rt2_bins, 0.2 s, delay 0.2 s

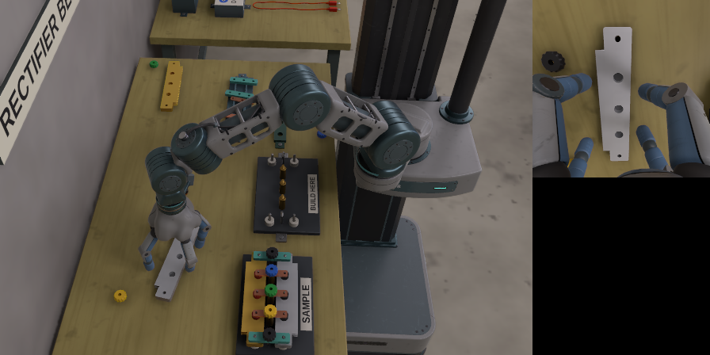R 386 -516 38, 0 1 -100, 84 55 1, 90, tips 0 -64 158, 44 0 162, 0 45 162, -74 0 159. Base. Camera 1127 -303 1122, -67 -2 -75, -4 100 1

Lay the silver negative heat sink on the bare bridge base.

0 128 128 128 128 128 128 119 128 128 128 127 128 128 128 127 128 129 128 128 128 128 128
